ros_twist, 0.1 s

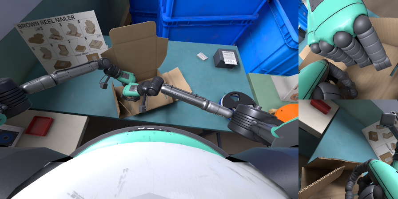R 339 106 69, 4 14 -99, 30 94 15, 0, tips 17 40 104, 21 52 107, 6 45 61, -10 43 55, -22 42 50. L 423 111 37, 0 0 -100, 6 100 0, 0, tips 17 -59 117, 24 -44 121, 4 -63 127, -12 -54 120, -27 -54 109. Base. Head 0 63. Camera 69 1 626, 44 0 -90, 0 -100 0

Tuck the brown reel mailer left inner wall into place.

right_twist: {linear: {x: 0.002, y: -0.010, z: -0.034}, angular: {x: 0.00, y: 0.00, z: 0.00}}
right_gripper: {position: 0.000}
right_thumb: {thumb_x: 0.003, thumb_y: 0.012, thumb_z: -0.007}
right_index: {index_x: 0.001, index_y: -0.011, index_z: -0.005}
right_middle: {middle_x: 0.000, middle_y: -0.007, middle_z: 0.016}
right_ring: {ring_x: 0.000, ring_y: -0.009, ring_z: 0.011}
right_little: {little_x: 0.000, little_y: -0.008, little_z: 0.015}
left_twist: {linear: {x: 0.000, y: 0.000, z: 0.000}, angular: {x: 0.00, y: 0.00, z: 0.00}}
left_gripper: {position: 0.000}
left_thumb: {thumb_x: 0.000, thumb_y: 0.000, thumb_z: 0.000}
left_index: {index_x: 0.000, index_y: 0.000, index_z: 0.000}
left_middle: {middle_x: 0.000, middle_y: 0.000, middle_z: 0.000}
left_ring: {ring_x: 0.000, ring_y: 0.000, ring_z: 0.000}
left_little: {little_x: 0.000, little_y: 0.000, little_z: 0.000}
cmd_vel: {linear: {x: 0.000, y: 0.000}, angular: {z: 0.00}}
head: {pan: 0.00, tilt: 0.00}
